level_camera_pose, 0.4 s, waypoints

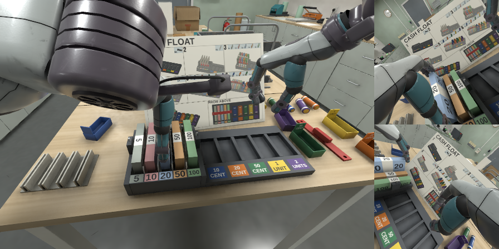R 205 216 363, 1 100 1, -60 0 80, 30, tips 21 33 153, 30 83 155, 6 83 154. L -58 245 296, -1 99 14, 13 14 -98, 119, tips 22 19 149, 30 -138 150, 6 -134 152. Base. Head -7 39. Camera 368, 0 62 78, 100 0 0
R551554341501600501440500580030t500500500i500500500m500500500 L485561324499599514513514402119t500500500i500500500m500500500 B500500500 E500500

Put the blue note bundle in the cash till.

R552554341501600501440500580030 L486566324496599511513511401119t499493502i498512504m501505501 E498500
